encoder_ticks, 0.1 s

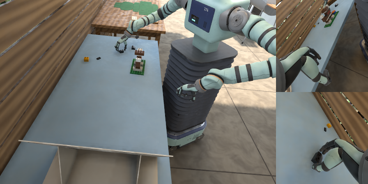R joints -5 53 -8 107 51 -56 38, 402 -411 762, 0 0 -100, 100 -1 0, 43, tips 13 11 105, 18 67 105, 4 67 105. L joints 26 91 -55 123 91 -26 -14, 347 299 833, 0 0 -100, -58 82 0, 26, tips 14 -13 91, 13 -66 91, 5 -36 62. Torso joints 260. Base. Camera 921 790 1448, -39 -66 -65, -89 44 9
1990,2656,1959,3260,2623,1410,2482,43,13,11,105,18,67,105,4,67,105,2339,3081,1422,3443,3078,1748,1884,26,14,-13,91,13,-66,91,5,-36,62,260,0,0,2048

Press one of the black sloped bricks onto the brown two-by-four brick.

1991,2651,1955,3253,2618,1417,2477,35,13,15,105,18,62,105,4,62,105,2339,3081,1422,3443,3078,1748,1884,26,13,-13,91,13,-66,91,5,-36,61,260,0,0,2048
